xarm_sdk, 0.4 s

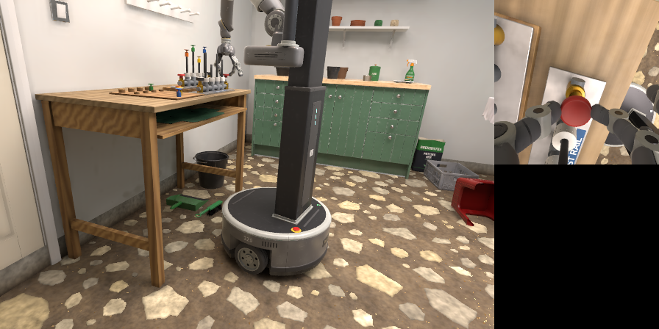R 541 -250 948, -2 -1 -100, -91 -42 3, 34, tips 0 -31 175, 30 94 176, 0 27 177, -30 95 176. Base. Camera -606 1357 999, 48 -81 -32, -85 -52 5
arm.set_servo_cartesian([541.1, -250.1, 948.4, 178.5, -0.1, -65.1])
arm.set_gripper_position(190)
arm.move_thumb(0.0, -30.6, 174.8)
arm.move_index(30.3, 94.0, 175.9)
arm.move_middle(0.0, 26.7, 176.7)
arm.move_ring(-30.3, 94.8, 176.1)
base.move(0.0, 0.0, 0.0)

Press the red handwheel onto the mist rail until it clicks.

arm.set_servo_cartesian([539.9, -250.4, 929.7, 178.8, 0.0, -65.1])
arm.set_gripper_position(108)
arm.move_thumb(0.0, -1.6, 163.8)
arm.move_index(30.3, 94.1, 175.8)
arm.move_middle(0.0, -16.3, 155.7)
arm.move_ring(-30.3, 94.9, 176.1)
base.move(0.2, 0.0, 0.0)
